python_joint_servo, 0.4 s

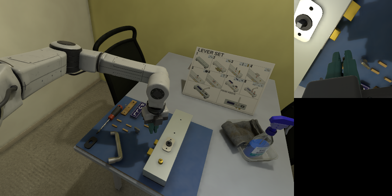R joints -1 76 101 99 -74 -82 65, 601 -347 865, 0 0 -100, -24 97 0, 8. Torso joints 441. Base. Camera 165 -265 1415, 76 -8 -65, -5 -100 6
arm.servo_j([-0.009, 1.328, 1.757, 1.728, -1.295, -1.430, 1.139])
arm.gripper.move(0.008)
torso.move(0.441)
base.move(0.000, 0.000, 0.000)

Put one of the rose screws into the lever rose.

arm.servo_j([0.193, 1.343, 1.732, 1.737, -1.319, -1.453, 1.407])
arm.gripper.move(0.000)
